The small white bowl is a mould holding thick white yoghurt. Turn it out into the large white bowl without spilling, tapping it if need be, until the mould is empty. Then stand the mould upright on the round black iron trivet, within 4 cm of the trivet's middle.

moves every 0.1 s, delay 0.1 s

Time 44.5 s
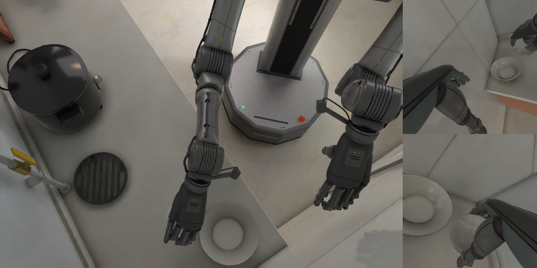C571 R488745272476597499483495402106t512496649i527624648m504617652r483609648l466624622e510716380 L580706291500600500523500597114t518513647i525376648m505376649r485375645l467377622e619716361

R449502526496524483500
R449502527494524484500
R448502527493524484500
R447502528492524485500
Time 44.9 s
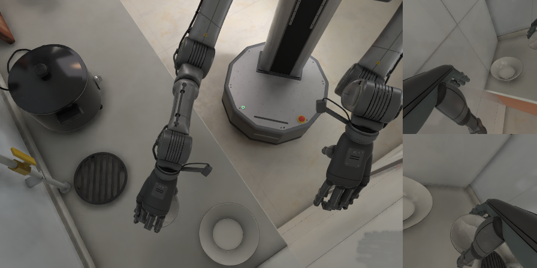C571 R471747281495600496456495411106t512496649i527624648m504617652r483609648l466624622e496717388 L580706291500600500523500597114t518513647i525376648m505376649r485375645l467377622e619716361

R446502528491524486500
R446503528490524487500
R446504528489525488500
R446505529488525489500
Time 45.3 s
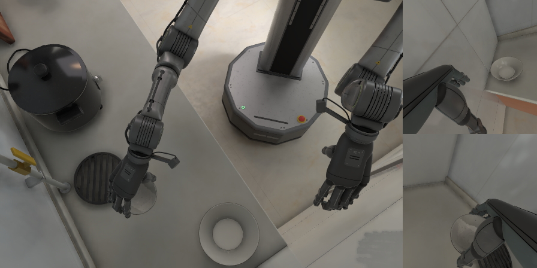C571 R454749289509598484432495427106t512496649i527624648m504617652r483609648l466624622e484718399 L580706291500600500523500597114t518513647i525376648m505376649r485375645l467377622e620716360

R445506529487525490500
R445507529486524490500
R445510529485524491500
R447513528486523493500
